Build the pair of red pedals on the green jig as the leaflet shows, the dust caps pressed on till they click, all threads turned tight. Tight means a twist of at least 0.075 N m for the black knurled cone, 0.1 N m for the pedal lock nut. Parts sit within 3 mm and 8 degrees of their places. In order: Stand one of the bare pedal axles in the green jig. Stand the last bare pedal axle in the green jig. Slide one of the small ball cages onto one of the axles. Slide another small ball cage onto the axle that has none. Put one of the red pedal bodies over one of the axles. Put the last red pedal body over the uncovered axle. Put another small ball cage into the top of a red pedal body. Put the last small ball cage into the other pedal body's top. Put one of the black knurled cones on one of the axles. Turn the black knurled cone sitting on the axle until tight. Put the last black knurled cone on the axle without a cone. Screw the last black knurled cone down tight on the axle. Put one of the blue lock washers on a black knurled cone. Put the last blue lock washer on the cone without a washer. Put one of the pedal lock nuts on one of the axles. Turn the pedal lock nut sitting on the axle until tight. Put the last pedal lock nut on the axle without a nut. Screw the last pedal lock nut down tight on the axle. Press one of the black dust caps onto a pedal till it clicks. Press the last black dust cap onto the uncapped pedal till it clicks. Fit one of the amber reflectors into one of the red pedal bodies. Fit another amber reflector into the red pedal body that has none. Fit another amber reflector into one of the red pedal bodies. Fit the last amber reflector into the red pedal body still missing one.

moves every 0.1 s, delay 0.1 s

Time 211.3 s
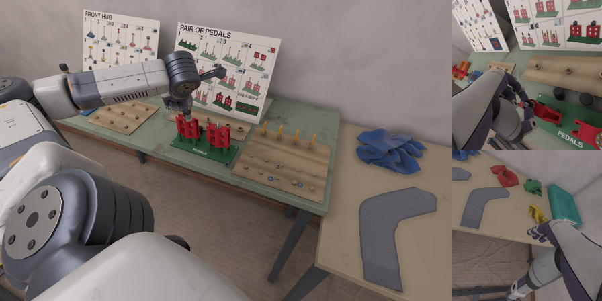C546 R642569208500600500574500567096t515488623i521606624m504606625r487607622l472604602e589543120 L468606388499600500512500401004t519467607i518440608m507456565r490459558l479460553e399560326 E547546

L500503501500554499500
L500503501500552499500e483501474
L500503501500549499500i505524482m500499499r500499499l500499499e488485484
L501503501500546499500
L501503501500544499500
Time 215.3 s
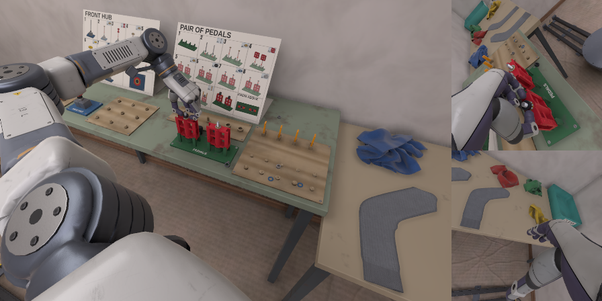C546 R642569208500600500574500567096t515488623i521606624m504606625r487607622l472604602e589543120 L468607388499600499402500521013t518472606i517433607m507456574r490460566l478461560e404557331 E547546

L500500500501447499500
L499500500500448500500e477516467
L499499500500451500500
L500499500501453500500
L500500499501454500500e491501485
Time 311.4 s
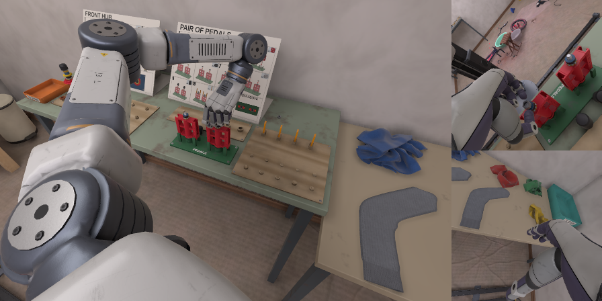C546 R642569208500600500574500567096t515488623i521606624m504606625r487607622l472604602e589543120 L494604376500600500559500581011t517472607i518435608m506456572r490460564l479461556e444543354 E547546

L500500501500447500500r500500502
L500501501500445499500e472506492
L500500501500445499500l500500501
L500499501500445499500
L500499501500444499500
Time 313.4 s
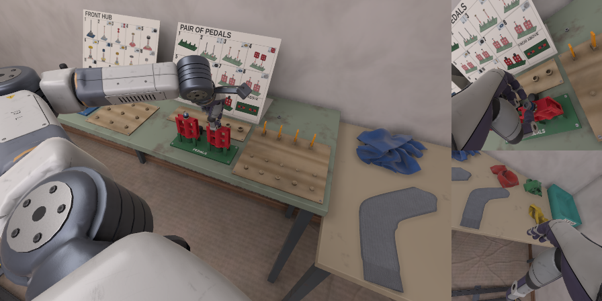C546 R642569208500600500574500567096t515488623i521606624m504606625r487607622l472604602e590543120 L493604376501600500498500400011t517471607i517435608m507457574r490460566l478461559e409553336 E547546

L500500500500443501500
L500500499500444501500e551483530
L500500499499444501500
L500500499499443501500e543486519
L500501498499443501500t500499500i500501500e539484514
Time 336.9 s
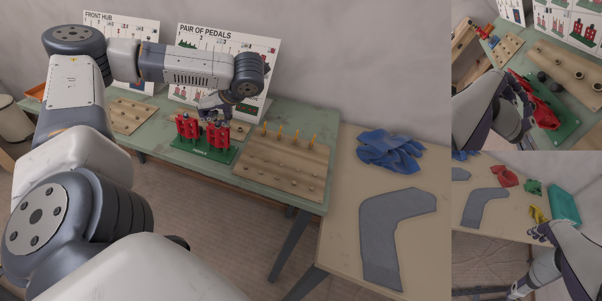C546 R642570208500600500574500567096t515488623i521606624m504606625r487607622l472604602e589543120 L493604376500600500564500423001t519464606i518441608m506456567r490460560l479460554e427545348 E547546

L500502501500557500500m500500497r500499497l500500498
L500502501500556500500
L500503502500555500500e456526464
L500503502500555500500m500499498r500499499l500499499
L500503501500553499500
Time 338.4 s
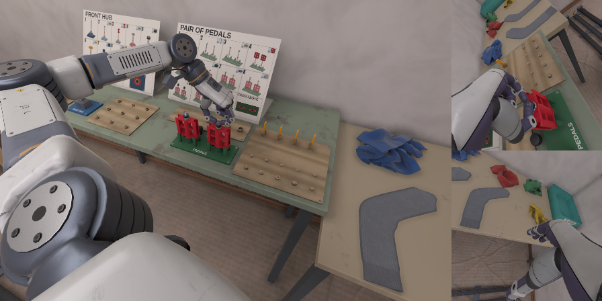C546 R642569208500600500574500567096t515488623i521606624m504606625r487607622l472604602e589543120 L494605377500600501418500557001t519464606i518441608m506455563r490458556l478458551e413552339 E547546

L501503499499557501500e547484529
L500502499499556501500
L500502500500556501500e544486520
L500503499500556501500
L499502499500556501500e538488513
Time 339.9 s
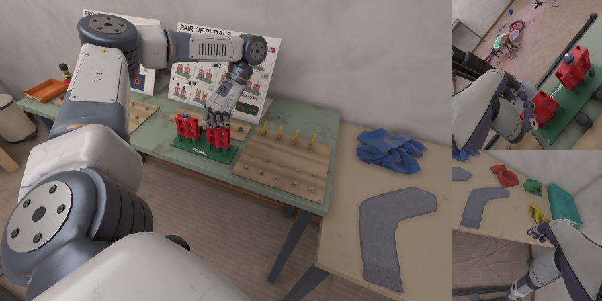C546 R642569208500600500574500567096t515488623i521606624m504606625r487607622l472604602e589543119 L494605376500600500569500572011t519471607i517434608m506456565r490459558l478459551e445541354 E547546

Lt499502500m500501509r500503505l500501504
L500500500500497500500m500500506r500501505l500500505
L500500501500480500500m500499504r500500504l500501504
L500500501500459500500m500500502r500499503l501501504
L500500501500447500500m500500502r500500502e480505495
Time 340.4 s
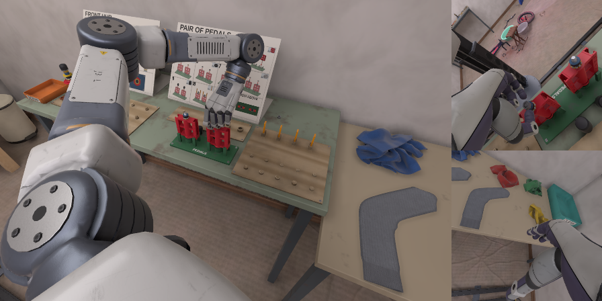C546 R642569208500600500574500567096t515488623i521606624m504606625r487607622l472604602e589543120 L494605376500600501545500589011t518472607i517434608m506457573r490460564l478461558e443543353 E547546

L500500501500445499500r500500502
L500500501500445499500
L500500501500445499500
L500500501500444499500i500501499
L500499501500444499500
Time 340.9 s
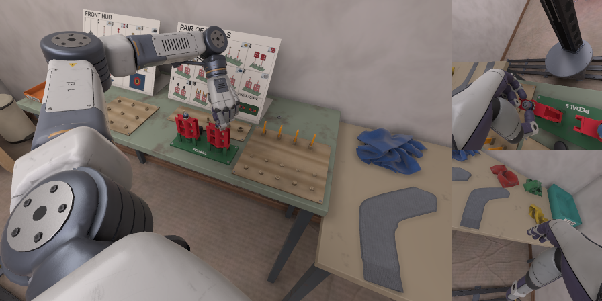C546 R642569208500600500574500567096t515488623i521606624m504606625r487607622l472604602e589543119 L494605376499600500448499586011t518471607i517434608m506457574r490460566l479461559e425548347 E547546

L500499501500444499500
L500499500501445499500
L499499500501446499500
L499500500501447499500e469517470
L499500500500449499500
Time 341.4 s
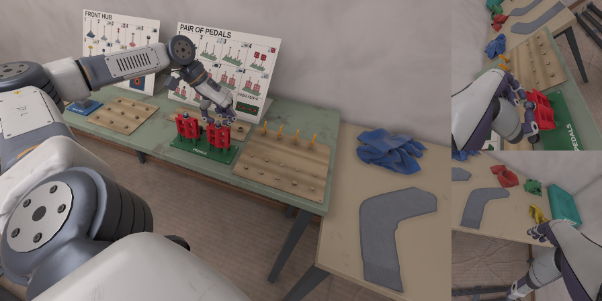C546 R642569208500600500574500567096t515488623i521606624m504606625r487607622l472604602e589543120 L493605377499600500400499503011t518471607i517435608m506457574r490460566l479461559e405555332 E547546

L500499500500452499500e484512481
L500499500500455500500
L500499500501455500500
L500500500500455500500
L500500500500455500500
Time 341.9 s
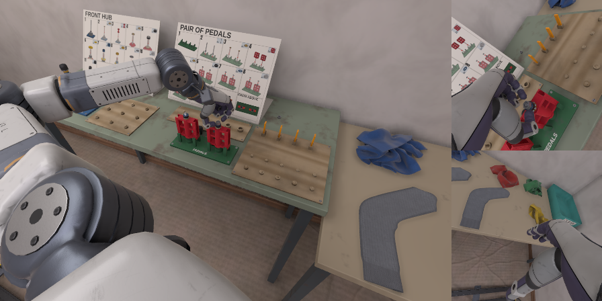C546 R642569208500600500574500567096t515488623i521606624m504606625r487607622l472604602e589543120 L493605377500600500437500422011t518471607i517435608m506457574r490460566l479461559e400558327 E547546

L500500500500453500500
L499500500500449500500
L499500500500446500500
L500500500500445500500
L500500500500444501500e549480534
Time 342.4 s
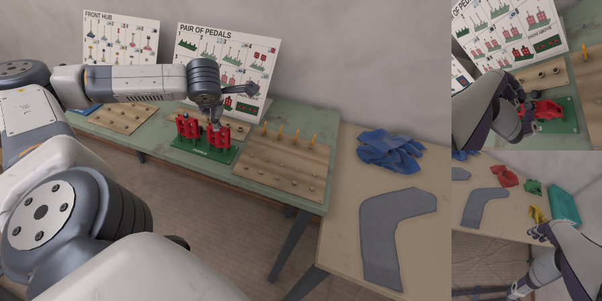C546 R642569208500600500574500567096t515488623i521606624m504606625r487607622l472604602e589543120 L493605376502600500526500404011t518471607i517435608m506457574r490460566l479461559e413552340 E547546

L500500499500443501500
L500499499500444501500e550483525
L500501499499444501500
L500500499499443501500e541489515
L501500499498454501500t500495499i501505500e529487509
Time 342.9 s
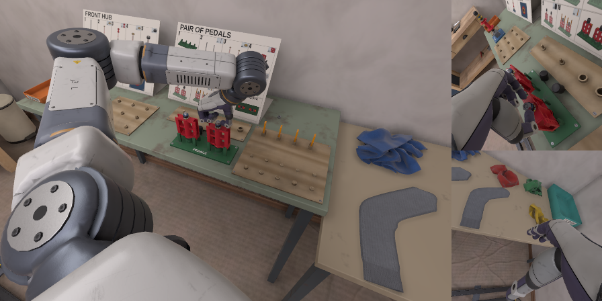C546 R642569208500600500574500567096t515488623i521606624m504606625r487607622l472604602e589543120 L493605376501600501593500463011t518471607i517435608m506457574r490460566l479461559e436544352 E547546

L501499500499471501500
L500499500500486500500t500496500
L499500499500495500500i500505500
Lt499499500i500505500
L500500500t499502500i500505500
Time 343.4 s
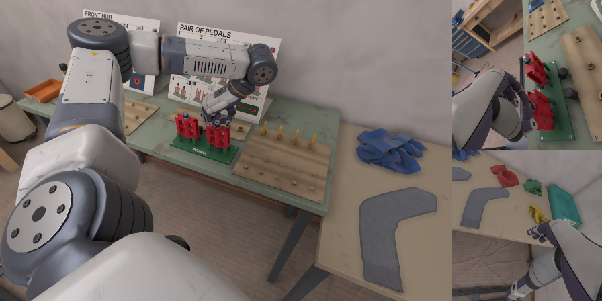C546 R642569208500600500574500567096t515488623i521606624m504606625r487607622l472604602e590543120 L493604376500600501599500490003t518467607i518441608m506457574r490460566l479461559e441542353 E547546

Lt500496497i501505497
L500501500500510500500t502483490i503515490m500500497r500500497l500500498
L499501501500531500500t505472481i506523481e484499495
L499501501500548500500t504470478i506526477m500500497r500500497l501500497
L499501501500554500500t504469477i506528476m500500497r500500497
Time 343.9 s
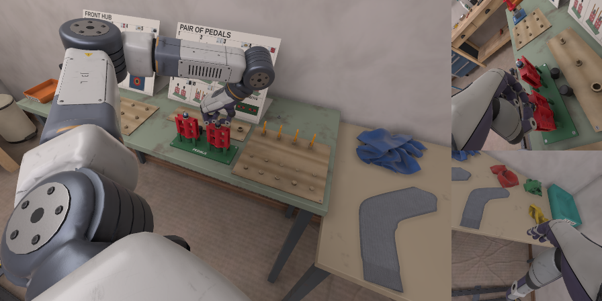C546 R642569208500600500574500567096t515488623i521606624m504606625r487607622l472604602e589543120 L493604376500600500588500453001t519466606i519442608m506457571r490460563l479461557e435542351 E547546

L499502501500555500500i507528475m500500497r500500497l501499497
L499502501500554500500m500500497r500500497
L500502501500554500500t504470476i507529474m500500497r500500497l500500498
L500502501500555500500m500500497l500500498
L500503501500556500500m500500497r500499497l500500498
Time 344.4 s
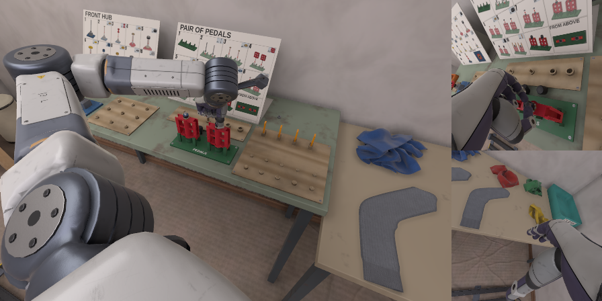C546 R642569208500600500574500567096t515488623i521606624m504606625r487607622l472604602e589543120 L493604377500600499509499400001t518465606i518441608m506457567r490460559l479460554e412552339 E547546

L500503501500556500500
L500503501500553500500m500499498l500499499
L500503502500548499500
L501502502500545499500m500499498r499499499l500499499
L501502501500544499500
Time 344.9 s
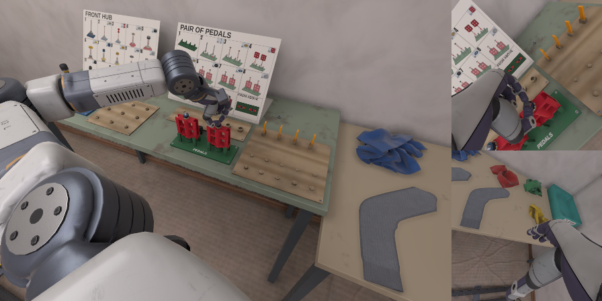C546 R642569208500600500574500567096t515488623i521606624m504606625r487607622l472604602e589543120 L493604377499600500420499440001t519464606i518441608m506455563r490458557l478459551e400558327 E547546

L501503501500544499500
L501503501500544499500r500498499l500499499
L501503501499545500500
L501503500499548500500
L501503500499552500500
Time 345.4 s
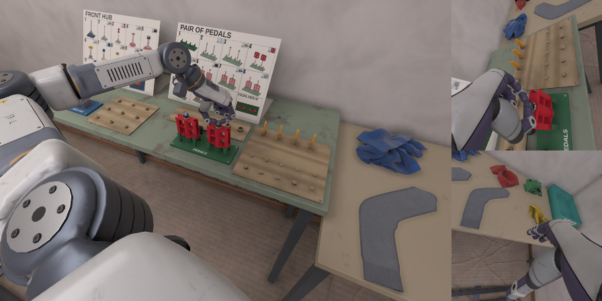C546 R642569208500600500574500567096t515488623i521606624m504606625r487607622l472604602e590543120 L494604377499600501400499509001t519464606i518441608m506455563r490457556l478458550e406555333 E547546

L501502500499550500500
L501502500499536500500
L501502500500520500500t502478485i505523483
L500502500500508500500t500493496i501508496
Lt500501500i500499500
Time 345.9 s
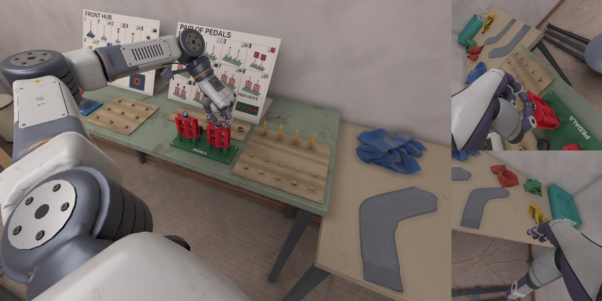C546 R642569208500600500574500567096t515488623i521606624m504606625r487607622l472604602e590543120 L494604377500600501420500560002t519465606i518442608m506455563r490457556l478458550e416551342 E547546

Lt500503500i500496500
Lt500506501i499494500m500500501
Lt499508501i499493500m500501505r500501502l500501501
Lt499505500i500496500m500501506r500502506l501502505
Lt499501500i500499500m500500506r500502504l501503505
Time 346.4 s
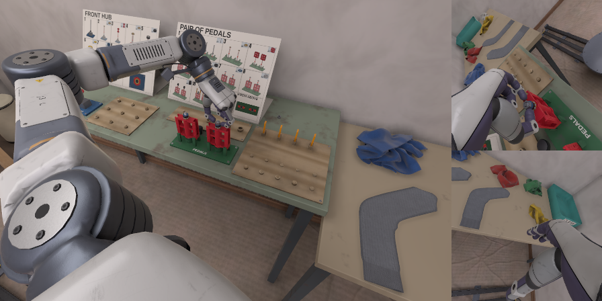C546 R642569208500600500574500567096t515488623i521606624m504606625r487607622l472604602e589543120 L494605377500600500420500560012t518472607i517434608m506456567r490458558l478459552e416551342 E547546

L500500500500495500500m500500506r500502506l501502506
L500500500500477500500m500500505r500501505
L499500500500458500500m500500504r500501505l500500503
L498499500500450500500r500500502e469513472
L498499500500450499500r500500501l500500502
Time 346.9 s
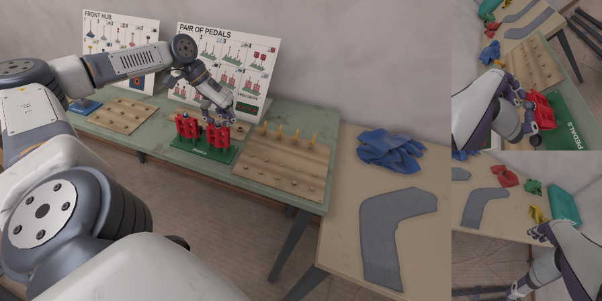C546 R642569208500600500574500567096t515488623i521606624m504606625r487607622l472604602e590543120 L494605377499600500400499504011t518471607i518435608m506456574r490460565l478461559e407554334 E547546

L500499500500452499500e479512477
L500500500500455499500
L500500500500456500500
L499500500500456500500
L500499500500455500500
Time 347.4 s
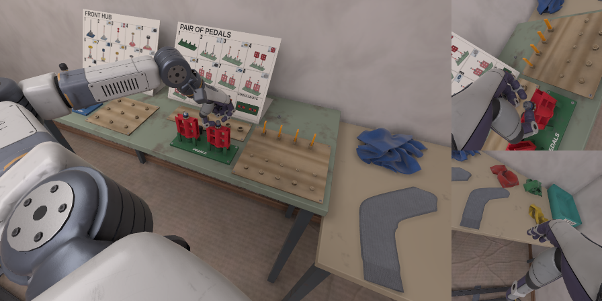C546 R642569208500600500574500567096t515488623i521606624m504606625r487607622l472604602e590543120 L493605377500600500423499436011t518471607i518435608m506456574r490460566l478461560e400557327 E547546

L500500500500453500500
L500500501501452500500
L499500501501449500500
L499500500500450500500
L500500500500468500500
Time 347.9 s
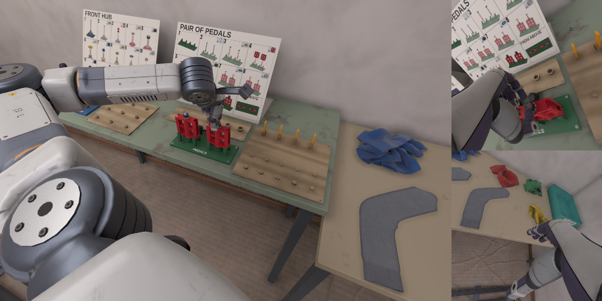C546 R642569208500600500574500567096t515488623i521606624m504606625r487607622l472604602e589543120 L493604376501600500506500400011t518471607i518435608m506456574r490460566l478461560e410553337 E547546

L500500501500487501500
hold
Lt500495500i501506500
hold
Lt500496499i501506499
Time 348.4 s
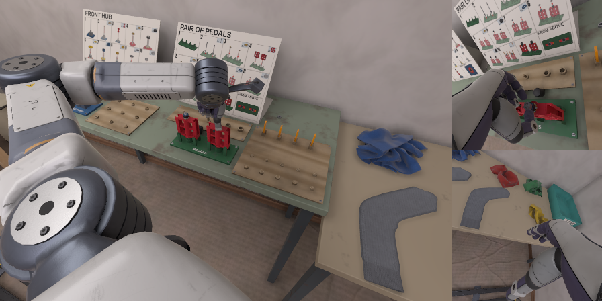C546 R642569208500600500574500567096t515488623i521606624m504606625r487607622l472604602e590543120 L493604377500600500511500401005t518467607i518440608m506456574r490460566l478461560e413552339 E547546

Li500506499
Li500505500
Lt500497498i501505498l501500499
Lt502484491i504515490m500500498r500500498l501499498
Lt504473482i506523480m500500497r500500497l501500497
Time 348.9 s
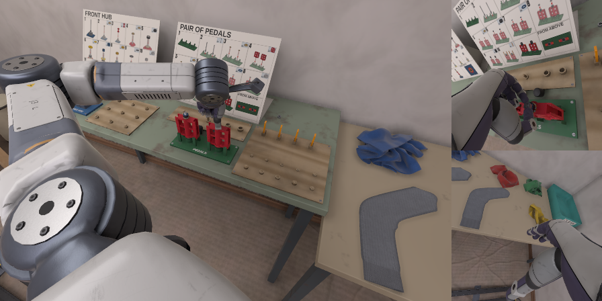C546 R642569208500600500574500567096t515488623i521606624m504606625r487607622l472604602e590543120 L493604377500600500511500401002t518467606i518443608m506456574r490460565l479461559e413552339 E547546

L500500500500501500500t504471478i507526476m500500497l501500497
L500500500500504500500t504469477i507528475m500500497r500500497l501500497
L500501500500507500500t504469476m500500497r500500497
L500501500500509500500i507529474m500500497l500500498
L500501500500509500500m500500497r500500497l500500498
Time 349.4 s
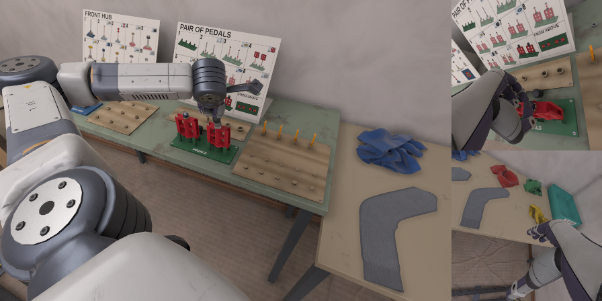C546 R642569208500600500574500567096t515488623i521606624m504606625r487607622l472604602e590543120 L493604377500600500500500400001t519464606i518441609m506456568r490460560l479461555e411553338 E547546

L500501500500509500500
L500502501500509500500i508531473m500500497r500499497l500499498
L500502501500510500500
L500501501500510500500t503472477m500500497l500499498
L500502501500509500500
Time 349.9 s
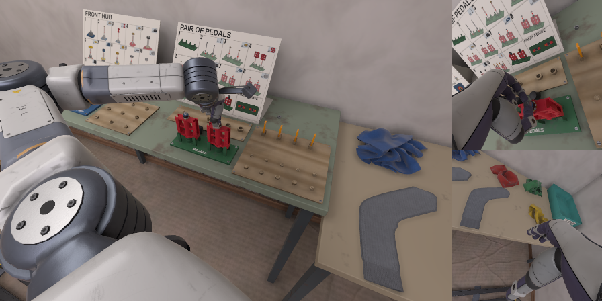C546 R642569208500600500574500567096t515488623i521606624m504606625r487607622l472604602e590543120 L493604377500600500485500401001t519464606i518441609m506456565r490459557l479460552e407554335 E547546

L500502501500509500500i508531472m500499498r499499499l500499499
Re501500500 L500501501500509500500e494505494
L500501501500510500500
L501501501500510500500r500498499l500499500
L501501501500510500500
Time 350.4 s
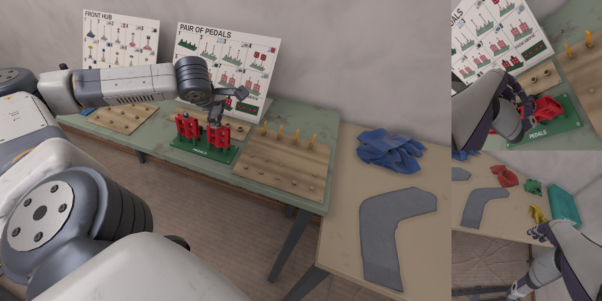C546 R642569208500600500574500567096t515488623i521606624m504606625r487607622l472604602e590543120 L493604377499600501467500406001t520464606i518441609m506455563r490457556l478458551e404555332 E547546

L501501501500509500500
L500501501500509500500
L500501501500510499500
L501501501500510499500
L501501501500510500500
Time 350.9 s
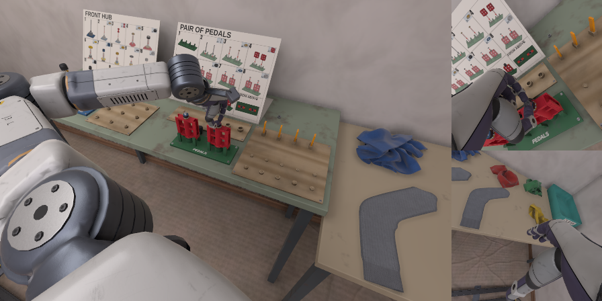C546 R642569208500600500574500567096t515488623i521606624m504606625r487607622l472604602e590543120 L493604377500600501453501412001t520464606i518441609m506455563r490457556l478458551e402556329 E547546

L501501500500509500500
L501501500500506500500
hold
hold
L501501501500504500500
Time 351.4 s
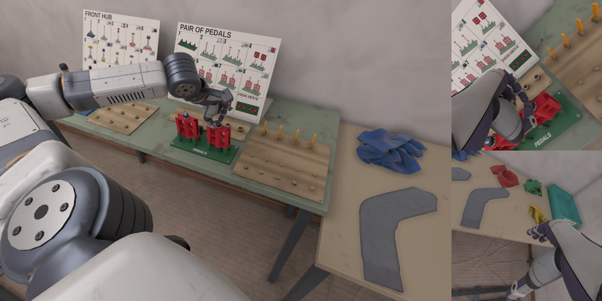C546 R642569208500600500574500567096t515488623i521606624m504606625r487607622l472604602e590543120 L493604377500600501446500416001t520464606i518441609m506455563r490457556l478458551e401556328 E547546

L501501501500508500500
L500501501500509500500
L501501500500509500500
L501501500500510500500t501472478i508531471
L501501500500510500500e499503498
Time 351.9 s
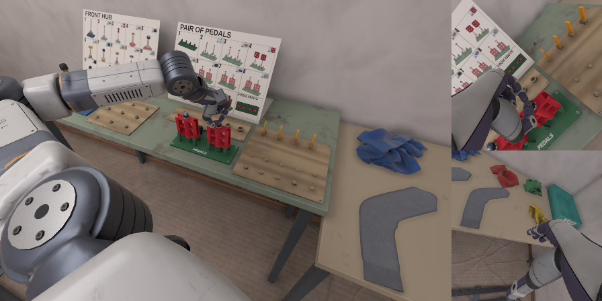C546 R642569208500600500574500567096t515488623i521606624m504606625r487607622l472604602e590543120 L493604377500600501434500425001t520464606i518441609m506455563r490457556l478458551e400557327 E547546

L501501501500510500500
L501501501500510500500
L501501500500510500500
L501501500500510500500
L501501500500510500500
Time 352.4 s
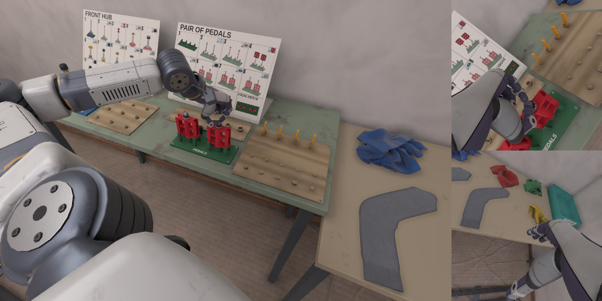C546 R642569208500600500574500567096t515488623i521606624m504606625r487607622l472604602e590543120 L493605377500600501422500437001t520464606i518441609m506455563r490457556l478458551e400557327 E547546

L501501500500510500500
L500501500500509500500
L501501500500509500500
L501501500500510500500
L501501500500510500500
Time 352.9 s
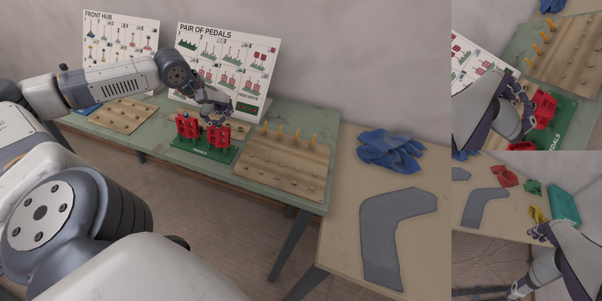C546 R642569208500600500574500567096t515488623i521606624m504606625r487607622l472604602e590543120 L493605377500600501413500451001t520464606i518441609m506455563r490457556l478458551e400557327 E547546

L501501500500510500500
L501501500500510500500
L501501500499510500500
L501501500499510500500
hold
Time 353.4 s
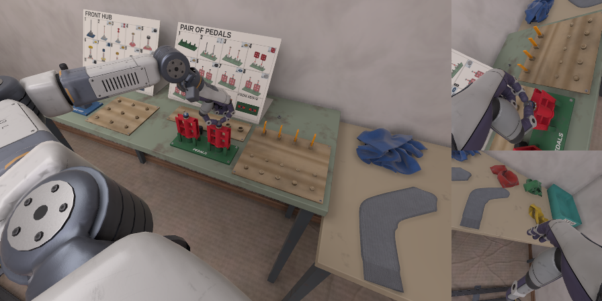C546 R642569208500600500574500567096t515488623i521606624m504606625r487607622l472604602e590543120 L494605377500600500406500467001t520464606i518441609m506455563r490457556l478458551e401557328 E547546

hold
hold
L500501500500505500500
L501501500500509500500t500472479i508531470
L501501500500510500500
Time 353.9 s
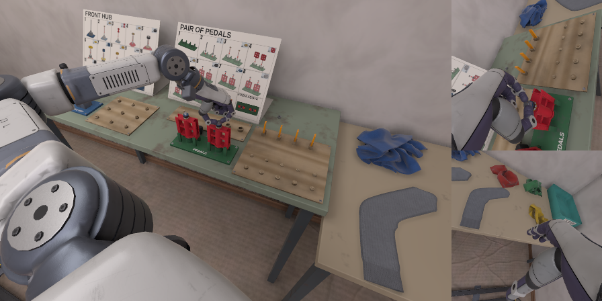C546 R642569208500600500574500567096t515488623i521606624m504606625r487607622l472604602e590543120 L494605377500600500403500474001t520464606i518441609m506455563r490457556l478458551e401556329 E547546

L501501500500510500500
L501501500500510500500
L501501500500510500500
L501501499500510500500
L501501499500510500500
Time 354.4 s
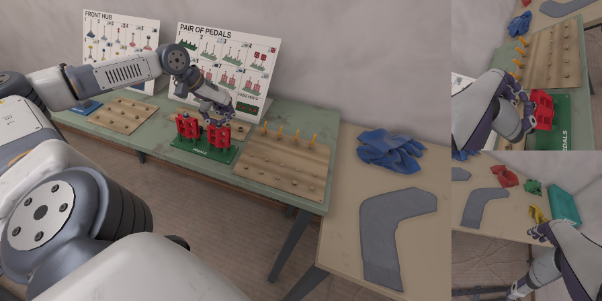C546 R642569208500600500574500567096t515488623i521606624m504606625r487607622l472604602e590543120 L494605377500600500400500491001t519464606i518440609m506455563r490457556l478458551e403556330 E547546

L501501500500510500500
L501501500500510500500
L501501499500510501500
L501501499500510501500
L501501500500510500500
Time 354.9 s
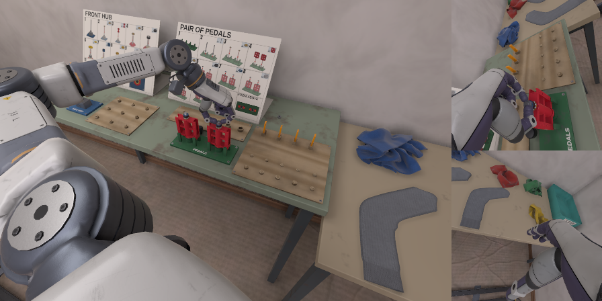C546 R642569208500600500574500567096t515488623i521606624m504606625r487607622l472604602e590543120 L494605377500600500400500507001t519464606i518440609m506455563r490457556l478458551e405555333 E547546

L501501500500510500500t500473479i508532469
L500501499500511500500
L501501499500511500500
L501501500500510500500
L501501499500510500500
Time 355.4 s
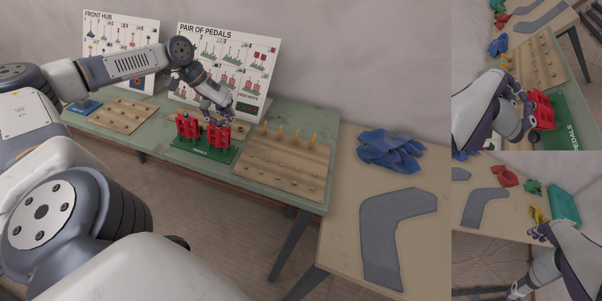C546 R642569208500600500574500567096t515488623i521606624m504606625r487607622l472604602e590543120 L494605377500600501403500523001t520463606i518440609m506455563r490457556l478458551e408554335 E547546

L500501499500510500500
L500501499500510501500
hold
L501501499499503500500
L500501499
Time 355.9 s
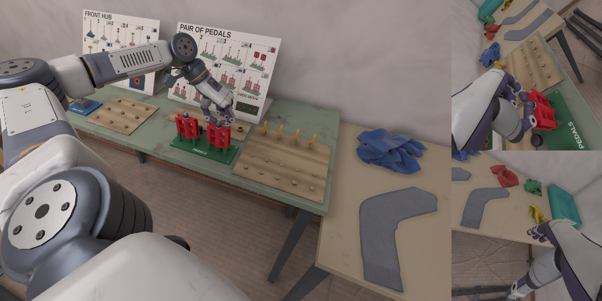C546 R642569208500600500574500567096t515488623i521606624m504606625r487607622l472604602e590543120 L494605377500600500406500534001t520463606i518440609m506455563r490457556l478458551e410553337 E547546

hold
L500501499500502500500
L501501499500505500500t499474480i508532468
L501501499500508501500
L500501499500510501500
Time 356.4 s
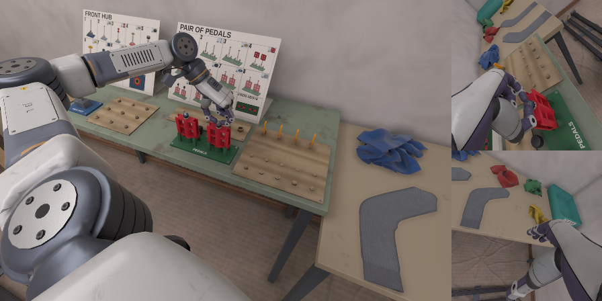C546 R642569208500600500574500567096t515488623i521606624m504606625r487607622l472604602e590543120 L494605377500600500408500540001t519463606i518440608m506455563r490457556l478458551e411553338 E547546

L500501499500510500500
L500501499500510500500
L500501499500510500500
L501501499500511500500
L501501499500511500500
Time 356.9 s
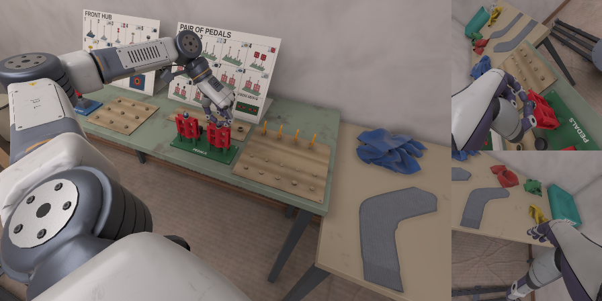C546 R642569208500600500574500567096t515488623i521606624m504606625r487607622l472604602e590543120 L494605377501600500416500554001t520463606i518440608m506455563r490457556l478458551e414552340 E547546

L500501499500510501500e509495505
L500501499500510501500
L500501499500511500500
L500501499500511500500
L500501499500510501500
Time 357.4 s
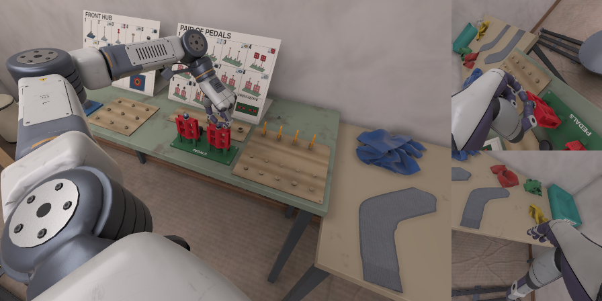C546 R642570208500600500574500567096t515488623i521606624m504606625r487607622l472604602e589543119 L494605377501600501426500567001t520464606i518440608m506455563r490457556l478458551e418551343 E547546

L500501499499510501500
L500501499499511500500
Re500500501 L500501500500510500500e509494505
L500502500500510500500
L501502500500510500500
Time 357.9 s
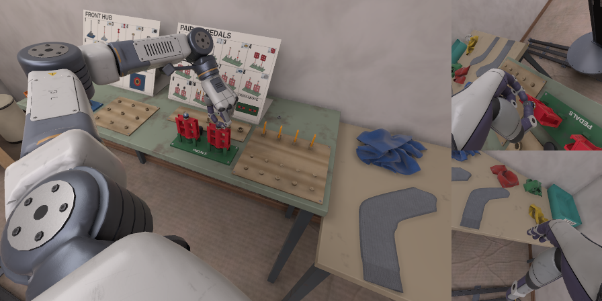C546 R642569208500600500574500567096t515488623i521606624m504606625r487607622l472604602e589543120 L494605377501600500440500580002t520464606i518439608m506455563r490457556l478458551e422548345 E547546

L500502499500510501500
L500502500500510501500
hold
L500502500500503500500
hold
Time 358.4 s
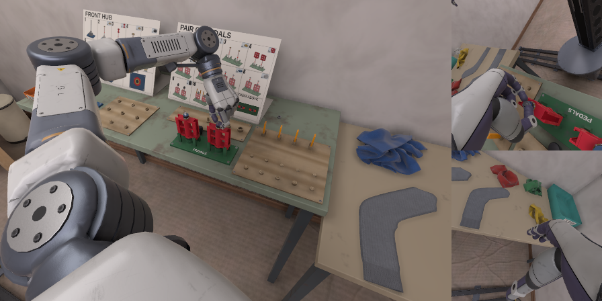C546 R642569208500600500574500567096t515488623i521606624m504606625r487607622l472604602e589543120 L494605376500600500448500586002t520464607i518439608m506455563r490457556l478458551e425548347 E547546

hold
L501502500500504500500
L501502500500508500500
L501502500500509501500
L500502500500510501500
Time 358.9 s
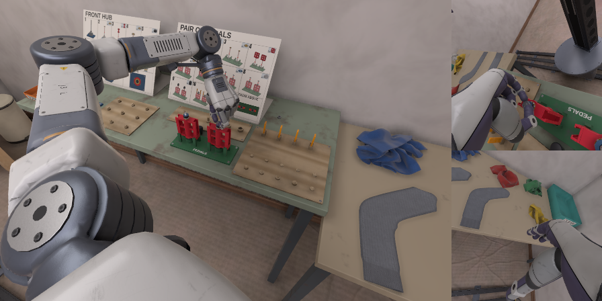C546 R642569208500600500574500567096t515488623i521606624m504606625r487607622l472604602e589543120 L494605376500600500457500590002t520464606i518439608m506455563r490457556l478458551e427547348 E547546

L500502500500510500500
L501502500500510500500
L503500501500509500500t503478483i505524484
L503500501500509501500
L503500501500509501500t498501504i499500505m500501512r500503510l501503509
